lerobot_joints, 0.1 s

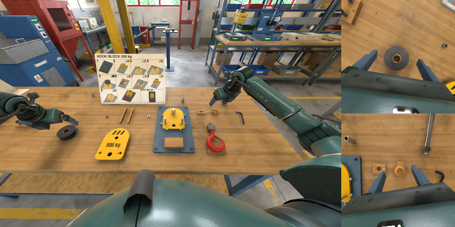R joints 47 54 -37 92 -121 85 19, 554 -373 938, 37 2 -93, 6 -100 1, 70. L joints 55 63 -53 89 -115 74 23, 552 420 927, 39 4 -92, 4 -100 -2, 108. Torso joints 403. Base. Head -11 44. Camera 110 -16 1336, 71 -14 -69, -19 -98 0
{"right_j1.pos": 47.0, "right_j2.pos": 54.3, "right_j3.pos": -37.1, "right_j4.pos": 91.9, "right_j5.pos": -121.3, "right_j6.pos": 84.5, "right_j7.pos": 18.7, "right_grip.pos": 63, "left_j1.pos": 55.1, "left_j2.pos": 63.2, "left_j3.pos": -53.2, "left_j4.pos": 89.1, "left_j5.pos": -115.3, "left_j6.pos": 73.7, "left_j7.pos": 23.3, "left_grip.pos": 98, "t1.pos": 403.4, "forward.pos": 0.0, "left.pos": 0.0, "turn_left.pos": 0.0, "pan.pos": -11.1, "tilt.pos": 43.7}

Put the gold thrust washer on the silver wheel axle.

{"right_j1.pos": 45.8, "right_j2.pos": 54.3, "right_j3.pos": -37.4, "right_j4.pos": 91.3, "right_j5.pos": -121.8, "right_j6.pos": 82.8, "right_j7.pos": 18.4, "right_grip.pos": 63, "left_j1.pos": 55.1, "left_j2.pos": 63.2, "left_j3.pos": -53.2, "left_j4.pos": 89.1, "left_j5.pos": -115.3, "left_j6.pos": 73.8, "left_j7.pos": 23.3, "left_grip.pos": 98, "t1.pos": 403.6, "forward.pos": 0.0, "left.pos": 0.0, "turn_left.pos": 0.0, "pan.pos": -11.1, "tilt.pos": 43.7}
